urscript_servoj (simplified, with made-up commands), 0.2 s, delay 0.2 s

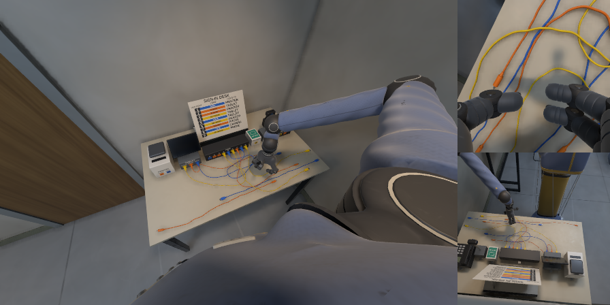R joints 76 66 -111 119 -66 -23 110, 508 -436 105, -1 -7 -100, 86 50 -4, 26, tips 0 -25 158, 15 23 160, -15 24 160. Torso joints 929. Base. Camera 125 -38 937, 57 -23 -79, -38 -92 0
servoj([1.3275, 1.1594, -1.9403, 2.0821, -1.1488, -0.4063, 1.9165])
rq_move(212)
set_thumb([0.000, -0.025, 0.158])
set_index([0.015, 0.023, 0.160])
set_middle([-0.015, 0.024, 0.160])
set_torso([0.929])
set_base([0.000, 0.000, 0.0000])

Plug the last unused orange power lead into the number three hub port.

servoj([1.2503, 1.2477, -1.9404, 2.0853, -1.0685, -0.4410, 2.0927])
set_base([0.000, 0.000, -0.0002])
